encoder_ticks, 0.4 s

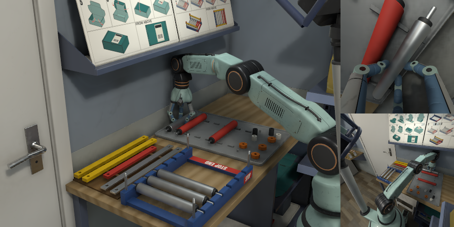R joints 29 53 37 6 79 -20, 589 -325 874, 3 -1 -100, 99 -17 3, 32, tips 0 -28 147, 18 13 145, -18 14 145. Torso joints 166. Base. Camera -49 1118 1527, 40 -84 -37, -90 -43 -1
2377,2656,2464,2115,2941,1821,32,0,-28,147,18,13,145,-18,14,145,166,0,0,2048

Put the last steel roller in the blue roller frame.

2379,2631,2509,2122,2906,1815,17,0,-15,142,14,5,142,-15,4,143,166,0,0,2048
